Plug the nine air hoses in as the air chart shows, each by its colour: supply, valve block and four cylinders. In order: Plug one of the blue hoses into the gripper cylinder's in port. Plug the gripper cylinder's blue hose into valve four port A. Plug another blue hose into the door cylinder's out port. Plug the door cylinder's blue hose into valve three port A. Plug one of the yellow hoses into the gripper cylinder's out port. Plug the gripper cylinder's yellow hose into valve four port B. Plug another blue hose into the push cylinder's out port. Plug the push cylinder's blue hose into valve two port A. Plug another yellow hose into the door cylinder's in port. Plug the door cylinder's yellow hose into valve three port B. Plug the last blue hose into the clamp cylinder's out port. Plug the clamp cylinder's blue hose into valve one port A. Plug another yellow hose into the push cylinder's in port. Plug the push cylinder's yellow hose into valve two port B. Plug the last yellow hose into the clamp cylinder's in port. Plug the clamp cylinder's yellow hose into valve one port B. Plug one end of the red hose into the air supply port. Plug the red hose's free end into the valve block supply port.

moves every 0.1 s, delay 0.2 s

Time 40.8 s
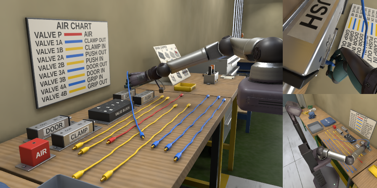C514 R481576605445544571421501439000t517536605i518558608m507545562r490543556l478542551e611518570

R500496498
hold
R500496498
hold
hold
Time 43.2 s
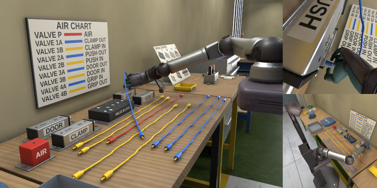C514 R481576605445544571421501439015t517526606i517568608m507543573r490541564l479539561e611518570

R507493490r500499501
R515486481499501500500
R527477472495502498500l500500499
R536472466490503495500
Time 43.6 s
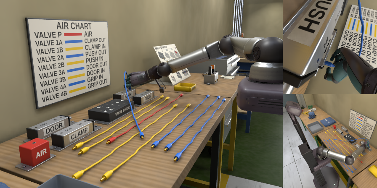C514 R483574602445544571421501439015t517526607i517568608m506544575r490540566l479539562e613515571

R541471461486503493500l500500498
R542474457484504492500
R540479454483505492500
R538482450482505492500
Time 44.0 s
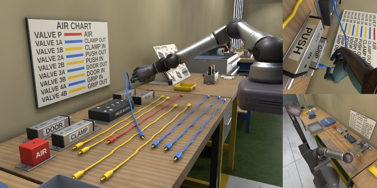C514 R494566591450555567419498441015t517526607i517568608m506544575r490540566l479539560e619498568

R536486448482505492500
R535487447482504492500
R534488447482504492500
R533487446482504492500
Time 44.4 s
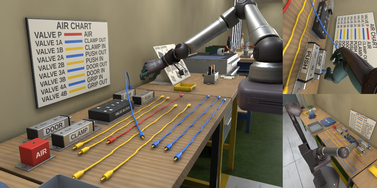C514 R508561574459572556415494447015t517526607i517568608m506544575r490540566l479539560e624475558

R532488445481505491500
R527489444481505491500
R515491442482505492500
R501493440482504492500
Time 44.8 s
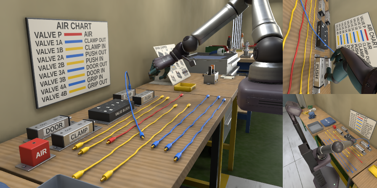C514 R521557551471588539411491454015t517526607i517568608m506544575r490540566l479539560e627456543

R487495440482504492500e464476468
R477497442482504492500e456480469
R471498444482504492500
R469498444483504493500
